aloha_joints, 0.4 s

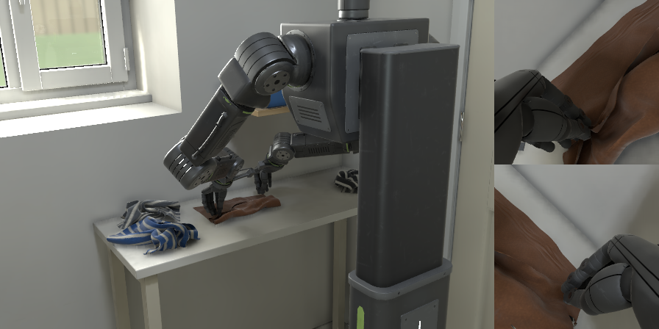R joints 33 21 -58 78 5 -56 57, 571 -99 842, 7 0 -100, 100 0 7, 0, tips 12 37 104, 18 44 106, 3 42 106, -11 42 102, -23 44 92. L joints 37 21 -68 78 11 -59 64, 542 78 822, -3 0 -100, -100 -1 3, 0, tips 12 -37 105, 18 -45 106, 2 -41 107, -10 -38 102, -23 -40 92. Torso joints 852. Base. Camera -798 792 1420, 82 -50 -29, -53 -85 -3
[0.645, 0.371, -1.185, 1.354, 0.184, -1.030, 1.116, 0.00, 0.012, -0.037, 0.105, 0.018, -0.045, 0.106, 0.002, -0.041, 0.107, -0.010, -0.038, 0.102, -0.023, -0.040, 0.092, 0.575, 0.372, -1.008, 1.366, 0.086, -0.976, 0.998, 0.00, 0.012, 0.037, 0.104, 0.018, 0.044, 0.106, 0.003, 0.042, 0.106, -0.011, 0.042, 0.102, -0.023, 0.044, 0.092, 0.852, 0.000, 0.000, 0.000]

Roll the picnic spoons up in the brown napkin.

[0.623, 0.404, -1.182, 1.443, 0.118, -1.054, 1.155, 0.00, 0.018, -0.077, 0.082, 0.016, -0.021, 0.094, 0.004, -0.028, 0.099, -0.010, -0.039, 0.102, -0.023, -0.040, 0.092, 0.575, 0.372, -1.008, 1.366, 0.085, -0.976, 0.998, 0.00, 0.013, 0.041, 0.103, 0.018, 0.041, 0.105, 0.003, 0.041, 0.105, -0.010, 0.043, 0.102, -0.023, 0.043, 0.092, 0.852, 0.000, 0.000, 0.000]
